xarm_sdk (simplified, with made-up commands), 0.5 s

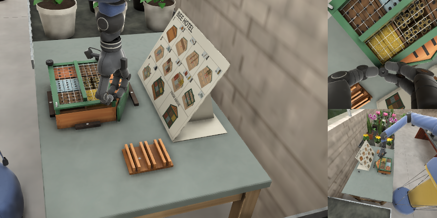R 601 -524 90, 1 0 -100, 76 65 1, 13, tips 0 -20 158, 15 15 159, -15 16 160. Base. Camera 281 -1409 754, 40 69 -60, 89 -45 7
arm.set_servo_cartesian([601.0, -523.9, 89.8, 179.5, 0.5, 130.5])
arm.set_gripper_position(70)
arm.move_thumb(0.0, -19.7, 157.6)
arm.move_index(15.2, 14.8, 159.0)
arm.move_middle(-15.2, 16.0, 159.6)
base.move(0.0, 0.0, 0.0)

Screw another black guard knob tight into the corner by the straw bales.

arm.set_servo_cartesian([601.3, -522.0, 90.3, 179.5, 0.2, 76.4])
arm.set_gripper_position(0)
arm.move_thumb(0.0, -12.7, 154.0)
arm.move_index(15.2, 10.6, 157.0)
arm.move_middle(-15.2, 10.4, 156.5)
